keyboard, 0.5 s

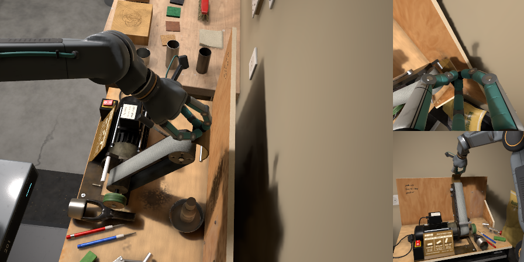R 81 606 411, 71 70 -5, 29 -36 -89, 7, tips 0 -9 145, 12 7 146, -9 6 145. Camera 1015, 10 83 55, 99 -12 0

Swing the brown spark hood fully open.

> d20 r1 s1 j1 x7 thumb 0 -1 1 index 1 0 1
